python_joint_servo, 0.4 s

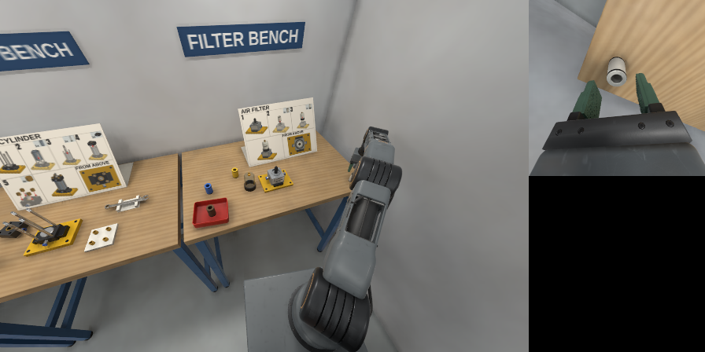R joints 38 59 48 0 73 0, 549 -380 72, 0 0 -100, 62 79 0, 56. Torso joints 530. Camera 19 154 659, 69 -11 -72, -16 -99 0
arm.servo_j([0.660, 1.030, 0.841, 0.001, 1.267, 0.002])
arm.gripper.move(0.056)
torso.move(0.530)

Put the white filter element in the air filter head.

arm.servo_j([0.660, 1.055, 0.913, 0.001, 1.169, 0.002])
